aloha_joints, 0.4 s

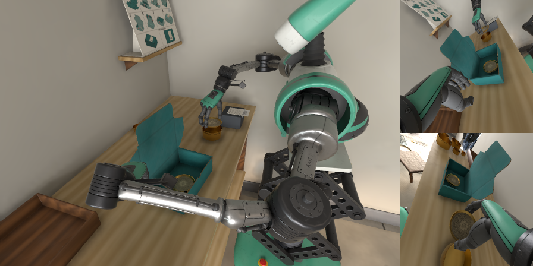R joints 84 56 -78 129 75 -58 12, 405 -43 139, 1 1 -100, 47 88 1, 82, tips 15 -2 124, 24 94 126, 6 96 125, -10 43 56, -22 42 51. L joints 16 76 9 78 121 -91 -74, 441 473 188, 8 -19 -98, -38 90 -21, 26, tips 15 -26 124, 21 -68 126, 4 -67 125, -12 -68 121, -27 -69 109. Torso joints 217. Base. Camera 156 818 628, 29 -80 -52, -94 -33 -1
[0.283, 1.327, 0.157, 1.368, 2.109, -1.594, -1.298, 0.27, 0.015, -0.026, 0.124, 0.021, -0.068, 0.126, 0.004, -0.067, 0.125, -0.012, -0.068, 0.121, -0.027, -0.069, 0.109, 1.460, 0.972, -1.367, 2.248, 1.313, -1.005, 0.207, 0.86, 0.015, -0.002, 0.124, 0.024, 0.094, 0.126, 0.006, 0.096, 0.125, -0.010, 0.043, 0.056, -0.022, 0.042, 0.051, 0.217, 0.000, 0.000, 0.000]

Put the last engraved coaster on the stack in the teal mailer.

[0.281, 1.326, 0.158, 1.368, 2.109, -1.594, -1.299, 0.27, 0.015, -0.026, 0.124, 0.021, -0.067, 0.125, 0.004, -0.067, 0.125, -0.012, -0.068, 0.121, -0.027, -0.069, 0.109, 1.501, 0.658, -1.423, 2.163, 1.223, -1.048, 0.348, 0.71, 0.015, 0.011, 0.125, 0.024, 0.088, 0.126, 0.006, 0.090, 0.125, -0.010, 0.043, 0.056, -0.022, 0.042, 0.051, 0.217, 0.000, 0.000, 0.000]
